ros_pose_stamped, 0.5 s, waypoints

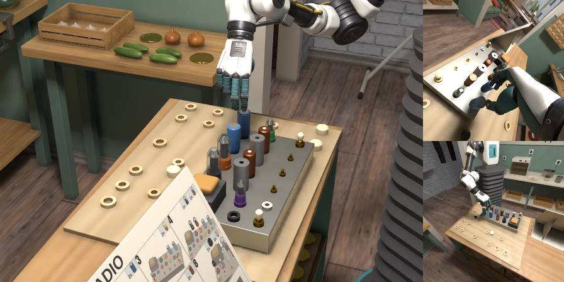R 485 -305 171, 1 1 -100, 72 70 1, 34, tips 15 23 124, 24 71 125, 6 71 125, -10 40 66, -21 39 59. Base. Camera 1287 719 882, -48 -69 -53, -82 57 0
pose: {position: {x: 0.4850, y: -0.3055, z: 0.1708}, orientation: {x: 0.390, y: 0.921, z: 0.006, w: 0.002}}
gripper: {position: 0.0336}
thumb: {thumb_x: 0.0148, thumb_y: 0.0226, thumb_z: 0.1243}
index: {index_x: 0.0242, index_y: 0.0713, index_z: 0.1250}
middle: {middle_x: 0.0058, middle_y: 0.0710, middle_z: 0.1251}
ring: {ring_x: -0.0099, ring_y: 0.0402, ring_z: 0.0659}
little: {little_x: -0.0211, little_y: 0.0389, little_z: 0.0594}
base: {forward: 0.0000, left: 0.0000, turn_left: 0.000}

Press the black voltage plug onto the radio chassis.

pose: {position: {x: 0.4350, y: -0.3861, z: 0.1166}, orientation: {x: 0.618, y: 0.786, z: 0.001, w: -0.001}}
gripper: {position: 0.0335}
thumb: {thumb_x: 0.0150, thumb_y: 0.0221, thumb_z: 0.1243}
index: {index_x: 0.0243, index_y: 0.0721, index_z: 0.1256}
middle: {middle_x: 0.0058, middle_y: 0.0709, middle_z: 0.1251}
ring: {ring_x: -0.0100, ring_y: 0.0403, ring_z: 0.0651}
little: {little_x: -0.0208, little_y: 0.0390, little_z: 0.0596}
base: {forward: 0.0001, left: 0.0000, turn_left: 0.000}
